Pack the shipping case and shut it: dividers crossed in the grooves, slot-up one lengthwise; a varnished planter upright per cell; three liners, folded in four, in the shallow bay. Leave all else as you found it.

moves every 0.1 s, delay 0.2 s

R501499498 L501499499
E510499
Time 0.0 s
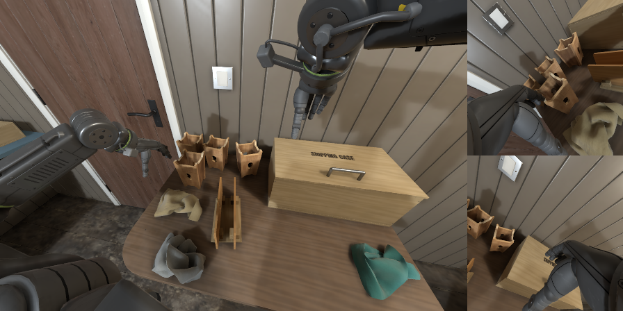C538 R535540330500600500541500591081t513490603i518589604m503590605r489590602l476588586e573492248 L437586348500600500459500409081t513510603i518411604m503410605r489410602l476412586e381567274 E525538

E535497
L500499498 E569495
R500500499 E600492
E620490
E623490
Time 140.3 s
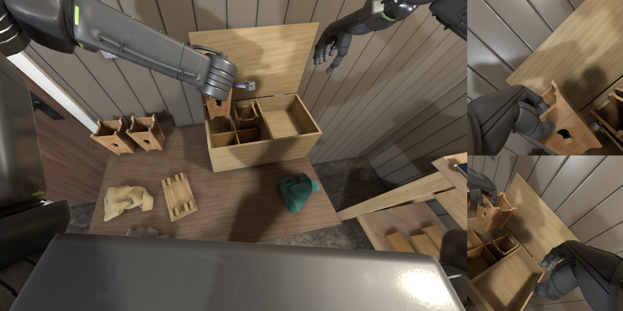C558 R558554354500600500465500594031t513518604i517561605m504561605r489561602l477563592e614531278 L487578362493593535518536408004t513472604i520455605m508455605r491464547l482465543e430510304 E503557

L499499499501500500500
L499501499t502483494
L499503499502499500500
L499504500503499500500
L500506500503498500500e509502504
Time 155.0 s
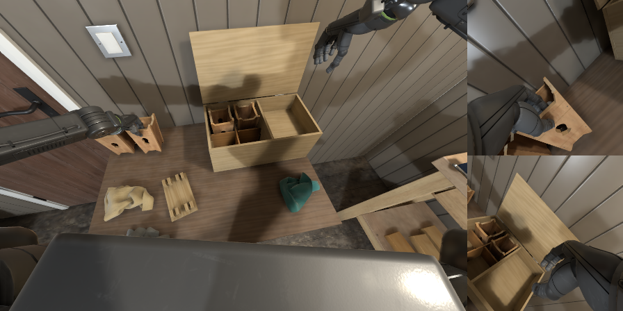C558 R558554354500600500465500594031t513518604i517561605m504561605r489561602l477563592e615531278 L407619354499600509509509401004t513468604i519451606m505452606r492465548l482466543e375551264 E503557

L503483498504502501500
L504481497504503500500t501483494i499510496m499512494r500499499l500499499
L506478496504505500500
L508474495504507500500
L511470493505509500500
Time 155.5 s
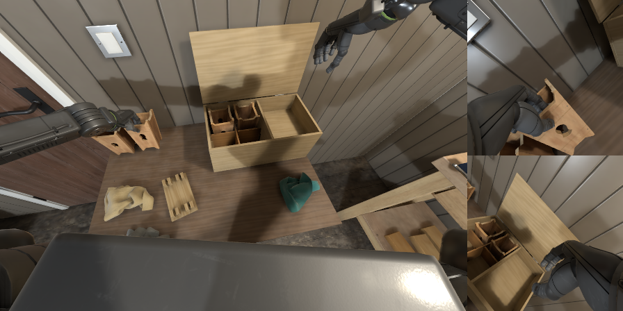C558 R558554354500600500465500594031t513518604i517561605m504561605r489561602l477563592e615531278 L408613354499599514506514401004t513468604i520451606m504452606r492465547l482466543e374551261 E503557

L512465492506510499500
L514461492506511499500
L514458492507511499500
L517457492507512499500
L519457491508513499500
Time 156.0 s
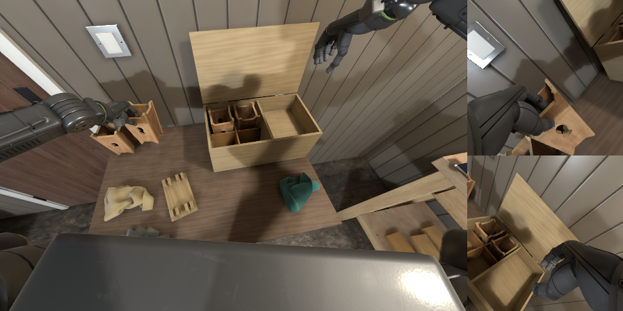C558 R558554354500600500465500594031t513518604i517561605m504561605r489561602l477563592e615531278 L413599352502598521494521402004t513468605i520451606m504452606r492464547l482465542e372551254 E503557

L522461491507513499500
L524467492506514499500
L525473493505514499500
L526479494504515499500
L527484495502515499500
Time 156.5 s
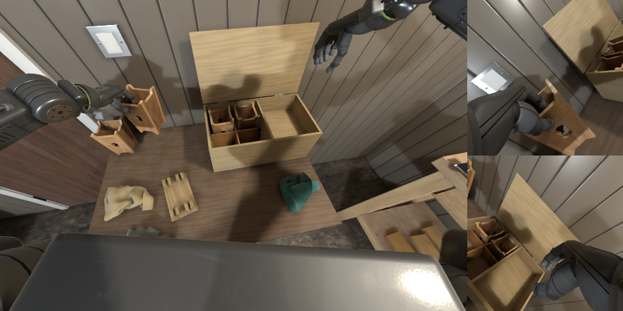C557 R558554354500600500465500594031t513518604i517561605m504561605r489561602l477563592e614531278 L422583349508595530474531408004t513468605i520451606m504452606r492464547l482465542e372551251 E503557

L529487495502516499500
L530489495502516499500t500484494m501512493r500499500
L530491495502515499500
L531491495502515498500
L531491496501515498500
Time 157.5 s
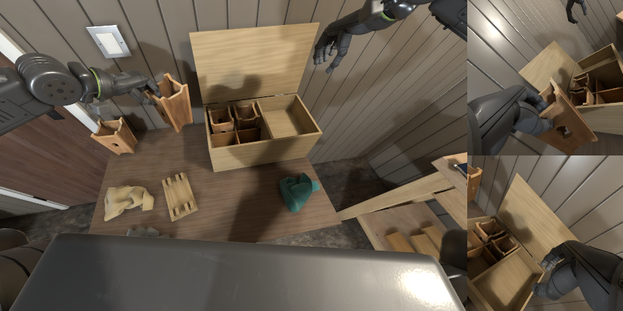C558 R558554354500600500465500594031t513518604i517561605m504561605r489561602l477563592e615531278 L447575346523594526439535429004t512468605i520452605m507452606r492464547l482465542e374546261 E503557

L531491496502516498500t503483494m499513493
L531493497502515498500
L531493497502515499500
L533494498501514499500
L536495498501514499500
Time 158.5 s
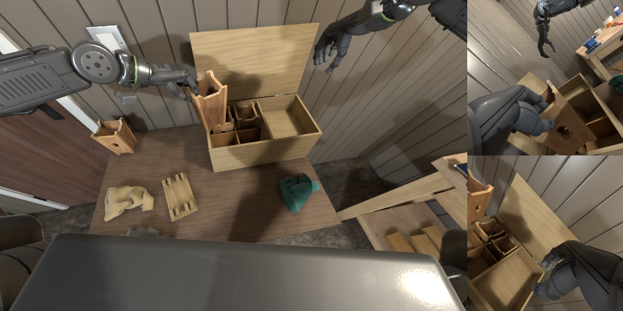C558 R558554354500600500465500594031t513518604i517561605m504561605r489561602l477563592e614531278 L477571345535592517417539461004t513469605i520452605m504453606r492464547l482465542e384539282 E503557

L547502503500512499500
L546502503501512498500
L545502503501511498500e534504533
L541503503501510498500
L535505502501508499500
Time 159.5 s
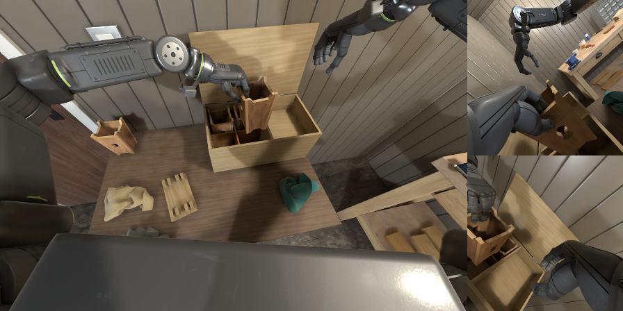C558 R558554353500600500465500594031t513518604i517561605m504561605r489561602l477563592e614531278 L508576348539592508410540483004t513469605i520452605m504453606r492464547l482465542e406542304 E503557

hold
hold
hold
hold
hold
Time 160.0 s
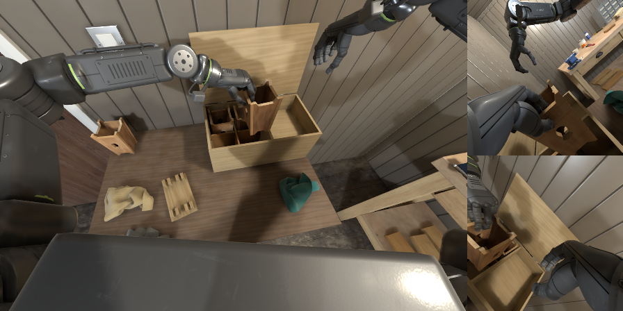C558 R558554353500600500465500594031t513518604i517561605m504561605r489561602l477563592e614531278 L510578348540591508410540482004t513469605i520452605m505453605r492464547l482465542e407543306 E503557

hold
L498499498
hold
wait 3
L499499499500501500500
hold
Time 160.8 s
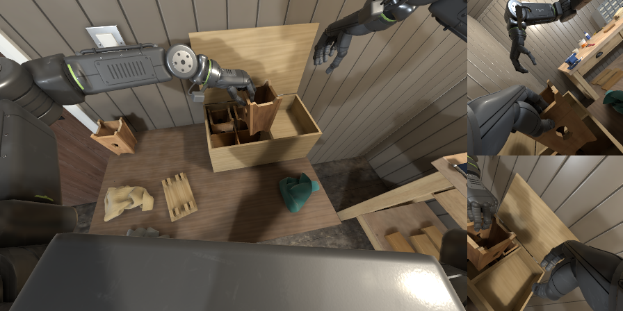C558 R558554354500600500465500594031t513518604i517561605m504561605r489561602l477563592e614531278 L510578348540591508410540482004t513469605i520452605m505453605r492464547l482465542e407543305 E503557

L499500499500502501500
L499501498
L498502498499502502500
L497503498499502502500
L497504498499503503500
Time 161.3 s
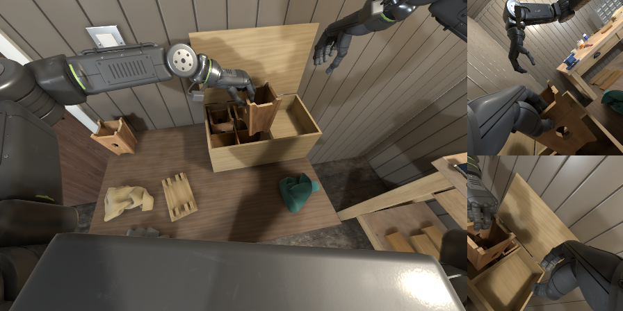C558 R558554353500600500465500594031t513518604i517561605m504561605r489561602l477563592e614531278 L510579348538592507409539484004t513469605i520452605m505453605r492464547l482465542e407543306 E503557

L498505499500503502500
L499510498
L499516499500501501500t501484494e504507503
L500521499e504509503
L500523499e504511503
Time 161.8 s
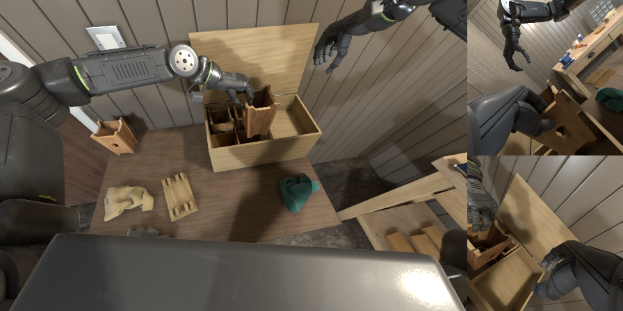C558 R558554353500600500465500594031t513518604i517561605m504561605r489561602l477563592e614531278 L509583348536593505408536487004t513469605i520452605m505453605r492464547l482465542e408545306 E503557

L500524499e502514502
L500524499e503514502
L500524498e503513502
L500524498
L500523498
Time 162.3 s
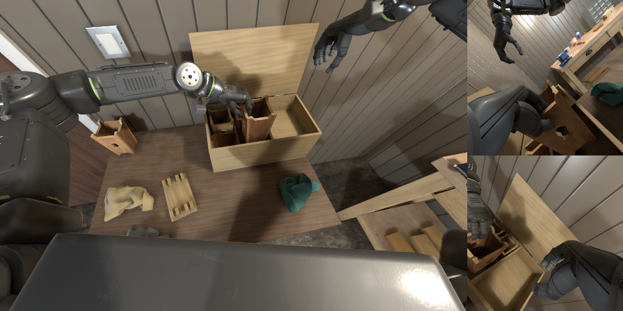C558 R558554353500600500465500594031t513518604i517561605m504561605r489561602l477563592e614531278 L509594348535594505407535487004t513469605i520452605m505453605r492464547l482465542e409550307 E503557

L500523499
L500523499
L500523499
L500520499
L500517498
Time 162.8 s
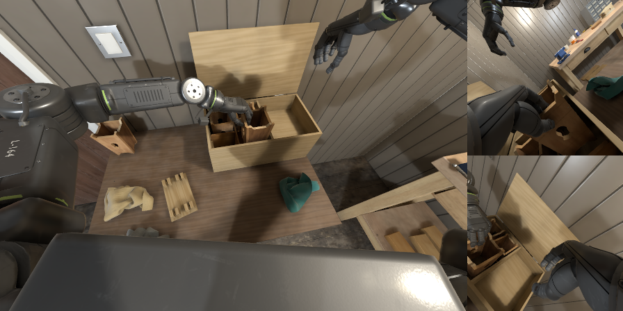C558 R558554353500600500465500594031t513518604i517561605m504561605r489561602l477563592e614531278 L509603348535594505407535487004t513469605i520452605m505453605r492464547l482465542e410556307 E503557

L500512498
L500508498
hold
L499501499
hold
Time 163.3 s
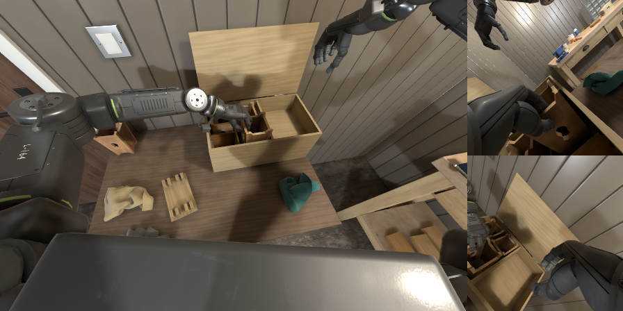C558 R558554353500600500465500594031t513518604i517561605m504561605r489561602l477563592e614531278 L510608348535594505407535487004t513469605i520452605m505453605r492464547l482465542e411559307 E503557

hold
hold
L500504499
L500509499
L500515499e505511501
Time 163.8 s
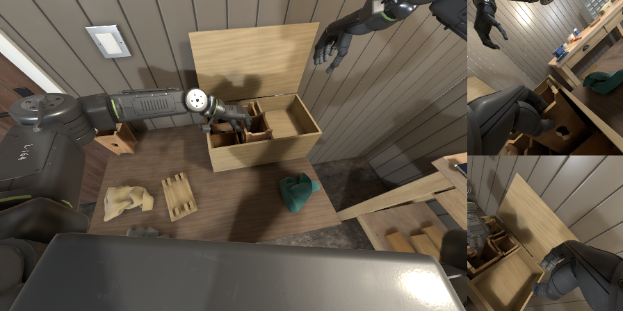C558 R558554353500600500465500594031t513518604i517561605m504561605r489561602l477563592e614531278 L510609348535594505407535487004t513469605i520452605m505453605r492464547l482465542e411560307 E503557

L500517499e504511500
L500518499e504511500
L500518499
L500515499
L500512498
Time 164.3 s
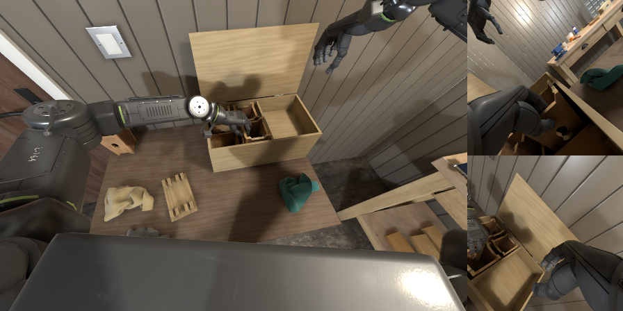C558 R558554353500600500465500594031t513518604i517561605m504561605r489561602l477563592e614532278 L510617348535594505407535487004t513469605i520452605m505453605r492464547l482465542e412564307 E503557

L500509498
L499508498
L499505499
hold
hold
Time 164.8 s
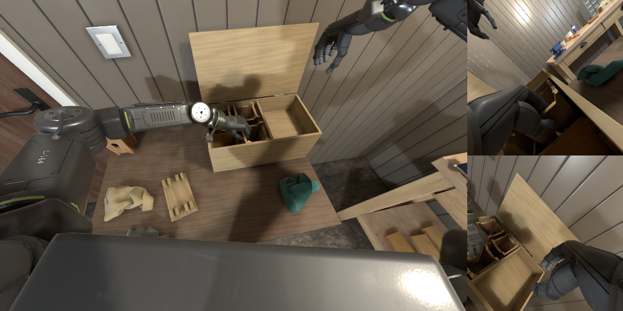C558 R558554353500600500465500594031t513518604i517561605m504561605r489561602l477563592e614531278 L510621348535594505407535487004t513469605i520452605m505453605r492464547l482465542e413567307 E503557

hold
Lt500488496i498508497m500509495
Lt500496499i499503499m500503499
Lt500501500i500499500m500499500
Lt500501500i500498500m499499500
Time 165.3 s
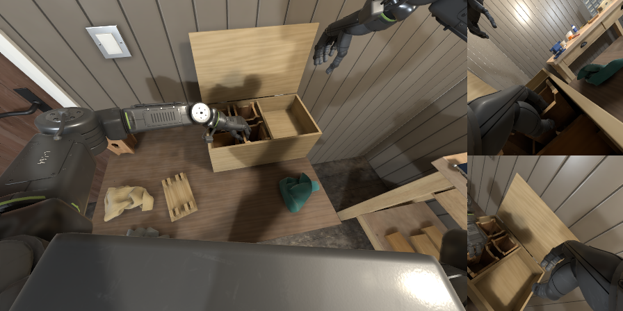C558 R558554354500600500465500594031t513518604i517561605m504561605r489561602l477563592e614531278 L510621348535594505407535487005t513470605i520452605m505453605r492464547l482465542e413567307 E503557

Lt500502500i500498500m500498500
Lt500502500i500498500m500498500
Lt500505500i500495500m500494500r500501501l500500501
Lt500508499i500492499m500491499r500500503l501502502
Lt500507500i500494500r500502505l500501503
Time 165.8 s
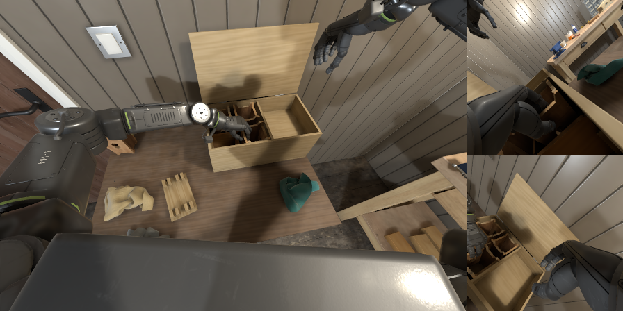C558 R558554354500600500465500594031t513518604i517561605m504561605r489561602l477563592e614531278 L510621348535593505407536487012t513473605i520448606m505448606r492464547l482465543e413567307 E503557

Lm500496500r500501503l501502504
L500500499t500502500i500499500r500502503l500501505
Lr500501503
hold
hold
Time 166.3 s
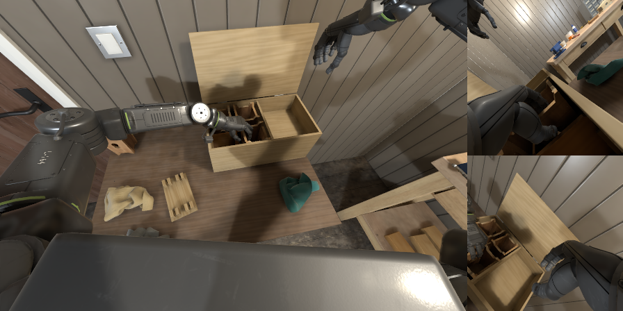C558 R558554354500600500465500594031t513518604i517561605m504561605r489561602l477563592e614531278 L510621348535593505407536487026t513480604i520442605m505441606r492466553l482468549e413568307 E503557

Lr500500502l500500501
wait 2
L499494498
L499488498
L498481498
L498476499
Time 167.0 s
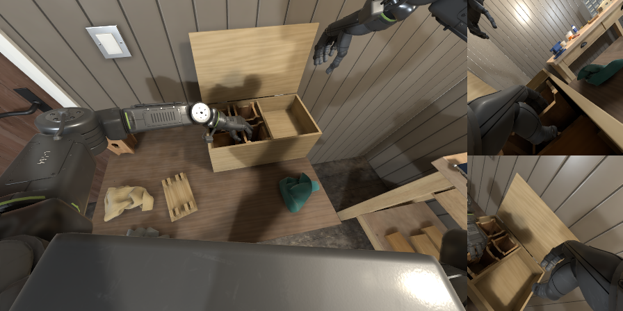C558 R558554354500600500465500594031t513518604i517561605m504561605r489561602l477563592e614531278 L510620348535593505407536487026t513480604i520442605m505441606r492466556l482468550e413567307 E503557

L498472499
L497471499e496482501
L492473499500498500500e493481499
L485476499499495501500e487479495
L473480500499491502500e480476490
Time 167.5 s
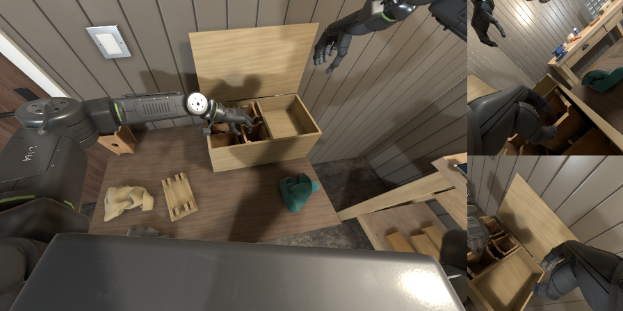C558 R558554354500600500465500594031t513518604i517561605m504561605r489561602l477563592e614531278 L509610348535593505408536487026t513480604i520442605m505441606r492466556l482468550e410560307 E503557

L463483501499488503500e474473485
L453486501498485503500e470470479
L448486501498482504500e470469476
L445487501498481504500e469470472
L444486502498481504500e471471470
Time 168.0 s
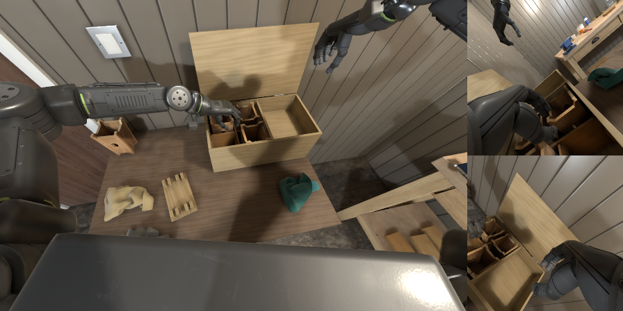C558 R558554354500600500465500594031t513518604i517561605m504561605r489561602l477563592e614531278 L494603349530595509410532470026t513480604i520441605m505441606r492466556l482468550e399548300 E503557

L444486502498481504500
L444487502497481504500e473485467
L444487502497480505500e474494466
L444488503497480505500
L444490504498480505500
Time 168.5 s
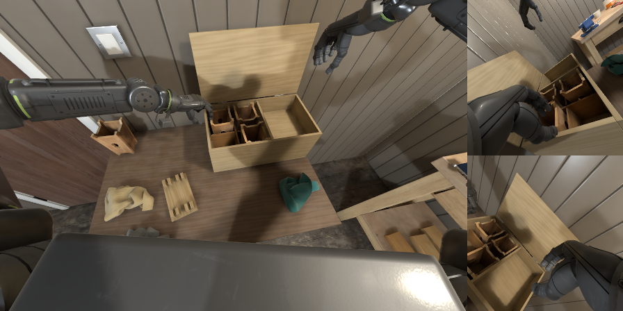C558 R558554354500600500465500594031t513518604i517561605m504561605r489561602l477563592e614532278 L470598351522597513421526445026t513480604i520441605m505441606r492466556l482468550e387539287 E503557

L444492505497481504500
L445495507497481504500
L445498508496480503500t500501500i500499500
L446501509496480503500
L446503510495480502500m500499499
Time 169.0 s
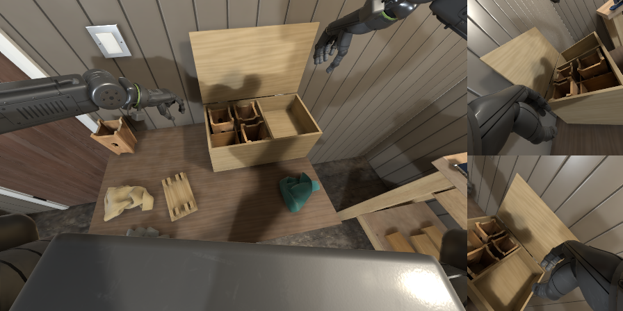C558 R558554354500600500465500594031t513518604i517561605m504561605r489561602l477563592e614531278 L445594354513598514440519422026t513480604i520441605m505441606r492466556l482468550e379541274 E503557

L447503510495480502500
L447503510495480502500
L447504510496481502500
L447504510496481502500t500501500
L447504511496480503500
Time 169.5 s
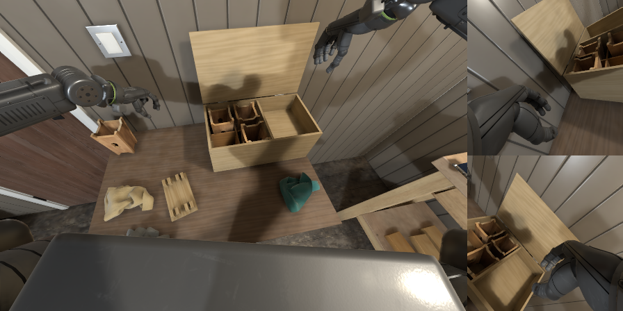C558 R558554354500600500465500594031t513518604i517561605m504561605r489561602l477563592e614531278 L425596358508599510462512408027t513481604i520441605m505440605r492466556l482468550e376544267 E503557

L447504511495480503500i500499500
L447503511495480502500
L447503511496481502500m500499500
L448504511496481502500e503495507
L449505510496481503500
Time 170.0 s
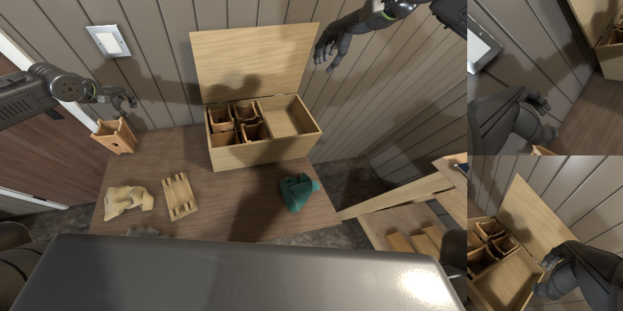C558 R558554354500600500465500594031t513518604i517561605m504561605r489561602l477563592e614531278 L402598362503600505489505401029t512481604i520440605m505440605r492466556l482468550e376545266 E503557

L454506510496483502500
L459509509497486502500
L464513508499491502500
L469516507
L473518506500498501500
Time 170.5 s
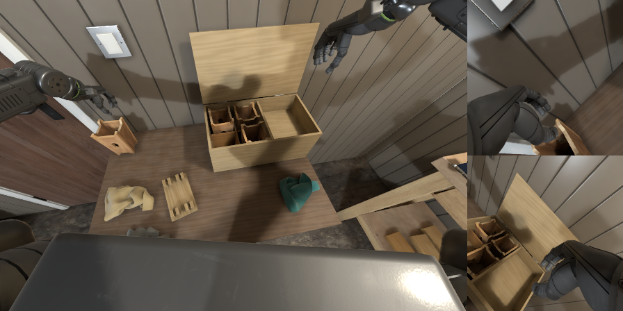C558 R558554354500600500465500594031t513518604i517561605m504561605r489561602l477563592e615531278 L382603367501600500512500401029t512481604i520440605m505439605r492466556l482468550e377545270 E503557

L477518506
L482515505
L487512503
L493506501
hold
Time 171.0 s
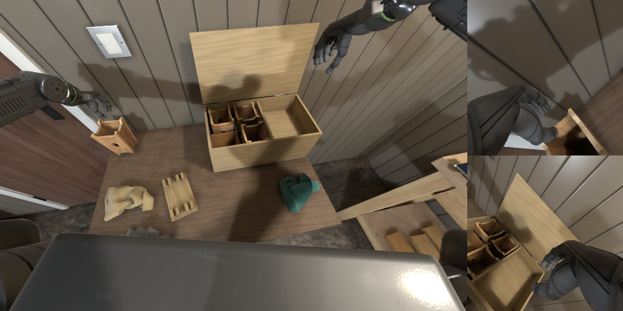C558 R558554354500600500465500594031t513518604i517561605m504561605r489561602l477563592e615531278 L373609369500600499513499401029t512481604i520440605m505439605r492466556l482468550e379546274 E503557

L500500499
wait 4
L502499499
hold
hold
hold
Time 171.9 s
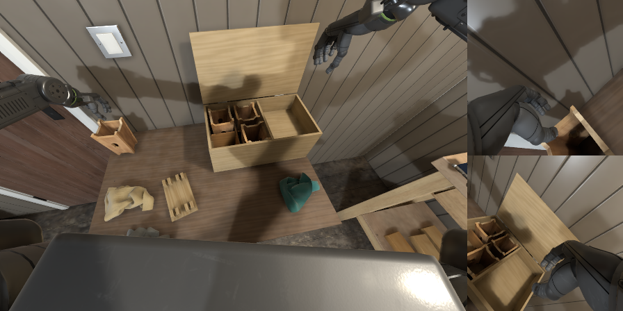C558 R558554354500600500465500594031t513518604i517561605m504561605r489561602l477563592e615531278 L373610370500600500513500401029t512481604i520440605m505439605r492466556l482468550e379547274 E503557

L501503498
L501508498
L501514498
L501518498
L501518498
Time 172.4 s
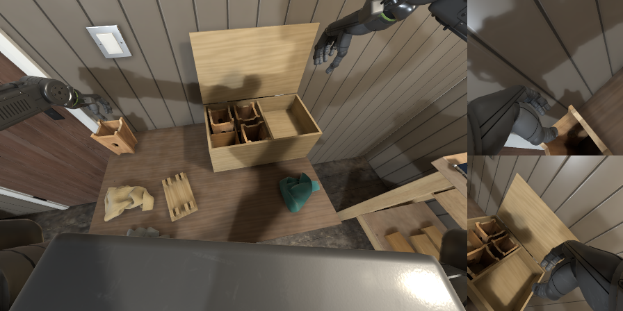C558 R558554354500600500465500594031t513518604i517561605m504561605r489561602l477563592e615531278 L373613369500600500513500401029t512481604i520440605m505439605r492466556l482468550e379548274 E503557

L500517498
L500516498
L500515498
L501514499
L501512499
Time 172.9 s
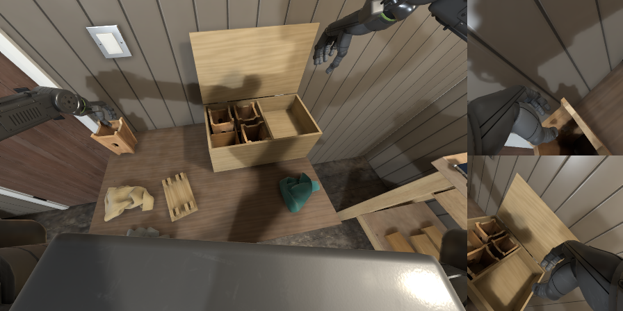C558 R558554354500600500465500594031t513518604i517561605m504561605r489561602l477563592e615531278 L373621369500600500513500401029t512481604i520440605m505439605r492466556l482468550e380550276 E503557

L501508499
hold
hold
hold
Lt500498500i500503500m500502500
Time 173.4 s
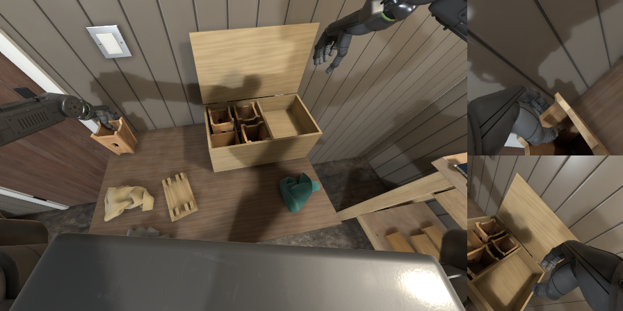C558 R558554354500600500465500594031t513518604i517561605m504561605r489561602l477563592e615531278 L373624369500600500513500401029t512481604i520440605m505439605r492466556l482468550e380551277 E503557

Lt500495500i500505500m500504500
hold
Lt500496500i500505500m500504500
Lt500496500i500505500m500504500
Li500505500m500504500
Lt500497500i500505500m500504500
Lt500496500i500505500m500504500
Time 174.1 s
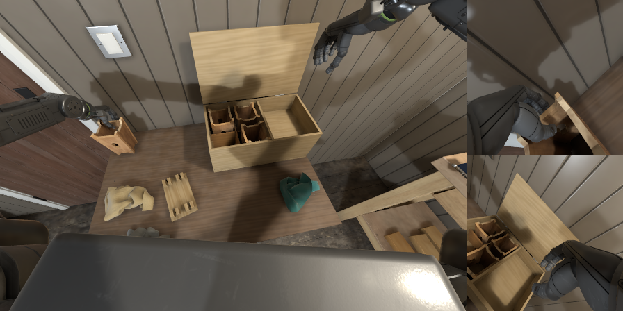C558 R558554354500600500465500594031t513518604i517561605m504561605r489561602l477563592e615531278 L373624369500600500513500401016t513475604i520447605m505446605r492466556l482468550e380551277 E503557

Lt500496500i500505500m500504500
Lt500496500i500506500m500504500
Lt500501500i500501500m500504501
Lm500504500
Lm500505500
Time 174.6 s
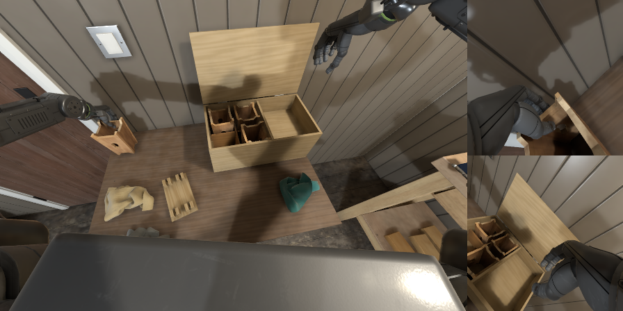C558 R558554354500600500465500594031t513518604i517561605m504561605r489561602l477563592e615531278 L373623369500600500513500401007t513472605i521453606m505452605r492466556l482468550e380551277 E503557

Lt500497499i499503499m500501499
Lt501490497i499506498m500503498r500500499l501499499
Lt501483495i498509497m500505497r500500497l501500498
Lt502480493i498510496m500507496
Lt502482493l501500498
Lm499508496r500500498l501500498
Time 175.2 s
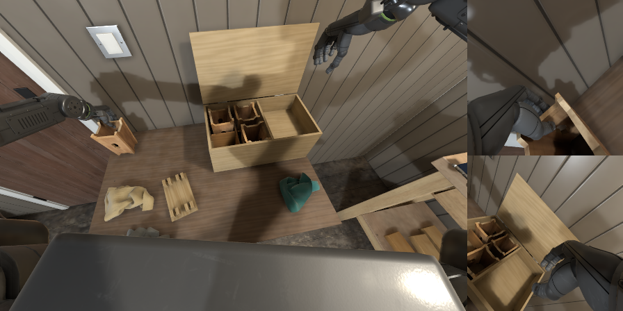C558 R558554354500600500465500594031t513518604i517561605m504561605r489561602l477563592e615531278 L373624369500600500513500401004t513471604i520454605m505454605r492466554l482467549e380551277 E503557

Lr500500498
Lr500500498l500500498
hold
Lt502483494r500500498l500500498
L501497499
L501493498r500500498l500499498
L501489498499500500500
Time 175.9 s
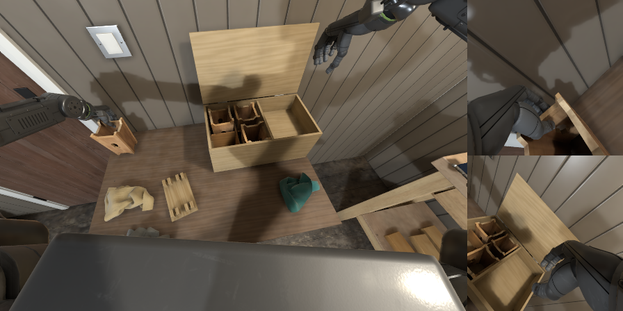C558 R558554354500600500465500594031t513518604i517561605m504561605r489561602l477563592e615531278 L373624369500600500513500401004t513471604i521455605m505454605r492467550l483467545e380551277 E503557

L501486498498500500500
L502484498t502482493r499499499l500499499
L502483497498501500500
L503483497498501500500m500506497
L504484497497501500500
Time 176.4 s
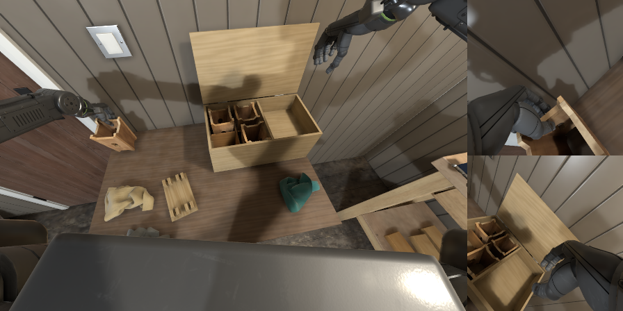C558 R558554354500600500465500594031t513518604i517561605m504561605r489561602l477563592e615531278 L373620369500600498513498401004t513472605i521455605m505455604r492466548l482466543e380550276 E503557

L506484496497502500500t502481493r500499499l500499500
L508483494497503500500
L512481493498505500500
L516480491497507500500
L521476489497509500500
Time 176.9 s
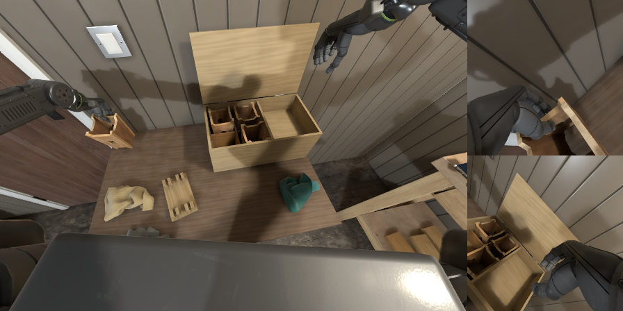C558 R558554354500600500465500594031t513518604i517561605m504561605r489561602l477563592e615531278 L375613367500600494510494401004t513472605i521456605m505455604r492465547l482465543e379548274 E503557

L525474487496510500500
L528470486496511501500
L530468485496512501500
L531467485495513500500
L532467484495514500500
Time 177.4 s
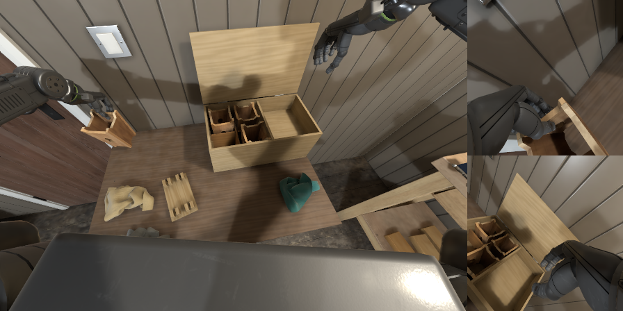C558 R558554354500600500465500594031t513518604i517561605m504561605r489561602l477563592e615531278 L384604363498600490497490401004t513472605i521456605m505455604r492465547l482465543e377546270 E503557

L534468485495514500500
L536471485495514500500
L538473486496514500500
L539476487496515501500t503481493m500505498r500499500e504489507
L541478488497515502500e505489509
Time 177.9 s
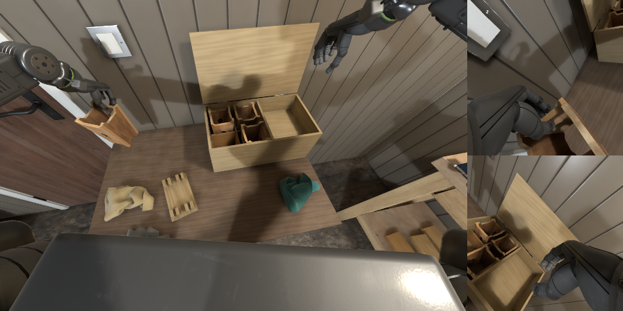C558 R558554354500600500465500594031t513518604i517561605m504561605r489561602l477563592e615531278 L397591357496599485478484404004t513472605i521456605m505455604r492465547l482465543e377543269 E503557

L542481489497515502500e506487510
L543483489497515501500
L543483489497515501500
L543484489497515501500
L543484489497515501500t503480492
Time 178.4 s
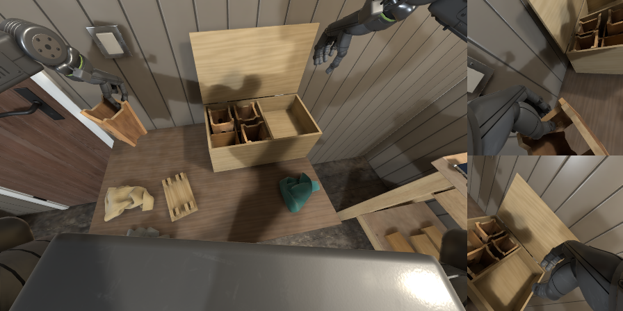C558 R558554354500600500465500594031t513518604i517561605m504561605r489561602l477563592e615531278 L415583352489598482456479412004t513472605i521456605m506455605r492464547l482465543e379539272 E503557

L543484489497515501500
L543484489497515502500
L543484490498515502500
L543484490498515502500e516485520
L543484490497515501500e517484520
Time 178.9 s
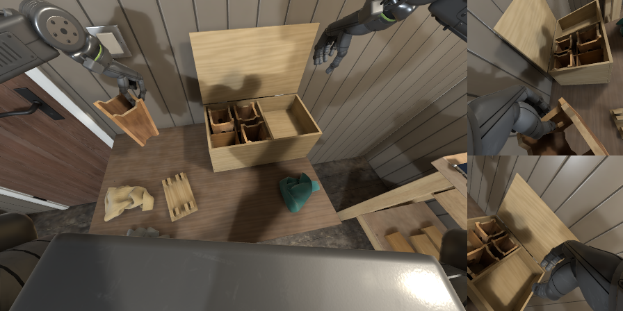C558 R558554354500600500465500594031t513518604i517561605m504561605r489561602l477563592e615531278 L431577349483597482441475423004t513472605i521456605m506455605r492464547l482465543e383535278 E503557

L543485490497515501500e519483520
L543487490497515501500e521482520
L544489492498515501500e524479520
L545491493498515501500e526480521
L546494495499514501500e528484523
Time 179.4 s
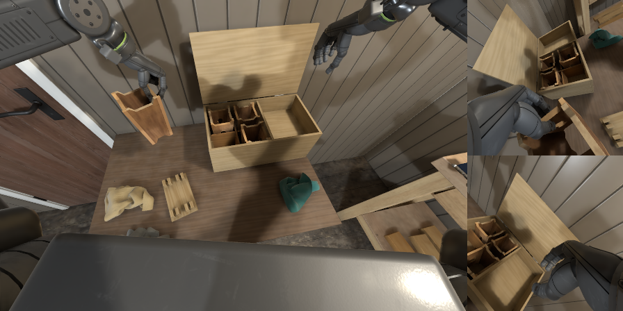C558 R558554354500600500465500594031t513518604i517561605m504561605r489561602l477563592e614531278 L448571345478596483426472439004t513472605i521456605m506455605r492464547l482465543e391527286 E503557

L547497497499514501500e530489525
L547500498499514501500e532492526
L547501499499514501500e534494526
L547502500500514501500e535495525
L547502500500514501500e537497524
